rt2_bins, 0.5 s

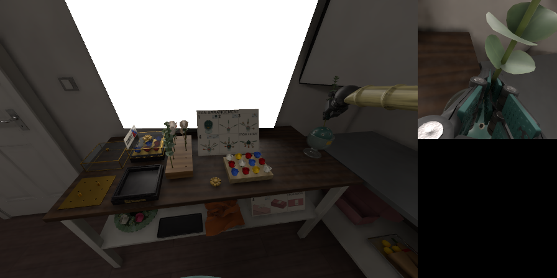R 1015 -563 1052, 67 -25 -69, -23 -96 12, 4. Base. Camera 138 13 1394, 82 13 -55, 16 -99 0

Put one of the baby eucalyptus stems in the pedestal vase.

0 124 127 108 128 128 128 255 128 128 128
